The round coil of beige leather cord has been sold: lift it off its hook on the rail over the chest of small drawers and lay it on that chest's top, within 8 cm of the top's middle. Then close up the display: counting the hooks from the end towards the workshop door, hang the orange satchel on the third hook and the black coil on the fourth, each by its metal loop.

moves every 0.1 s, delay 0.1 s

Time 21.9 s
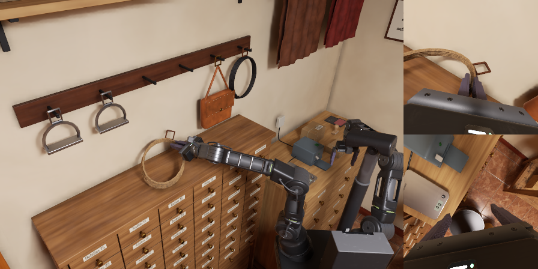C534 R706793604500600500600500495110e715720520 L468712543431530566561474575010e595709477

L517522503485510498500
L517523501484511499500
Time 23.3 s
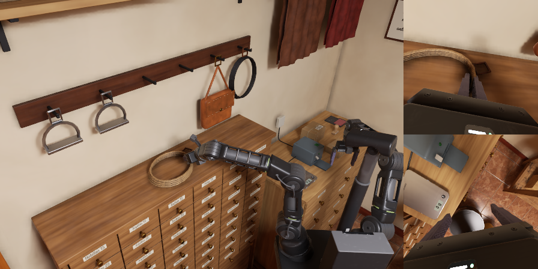C534 R706793604500600500600500495110e715720520 L482733544455563563582500558011e593709482

hold
hold
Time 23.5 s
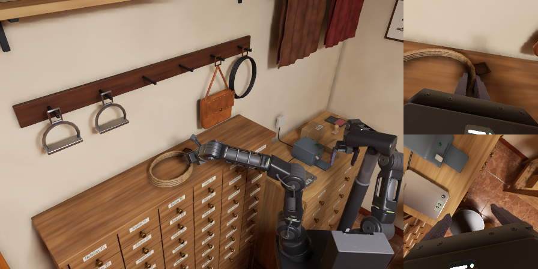C534 R706793604500600500600500495110e715720520 L482732544456563563582500557024e592709482

hold
hold
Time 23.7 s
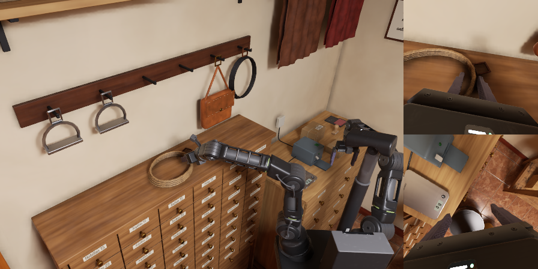C534 R706793604500600500600500495110e715720520 L482733544456564563582500557038e592709482

hold
L507487490500500500506
L512473483500500501500
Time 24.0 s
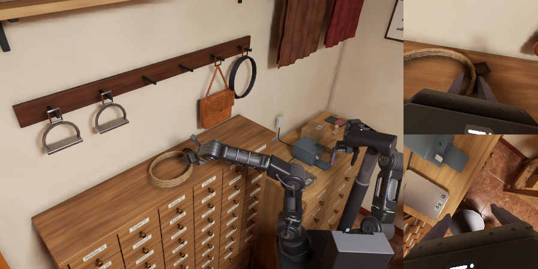C534 R706793604500600500600500495110e715720520 L482733544456564563582500557038e592709482

L513463486504500505500
L511459496508500509500
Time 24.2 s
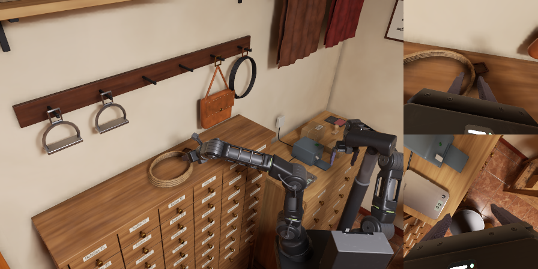C534 R706793604500600500600500495110e715720520 L485725540455563563582501558039e596709480

L508459505511500511500
L507461511512499512500
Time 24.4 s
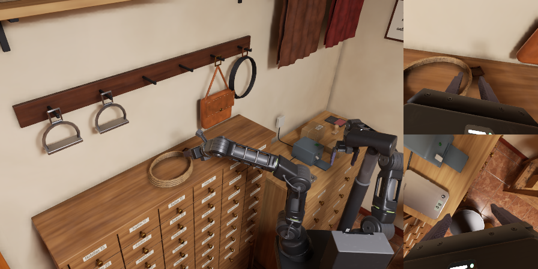C534 R706793604500600500600500495110e715720520 L487716540450554568582503558044e600709478

L509462515513499512500
L512463517514500512500
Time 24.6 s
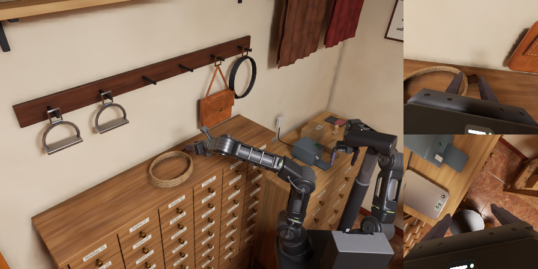C534 R706793604500600500600500495110e715720520 L488710542446546571581505558044e602709477

L514463519515501512500
L517464520515501511500
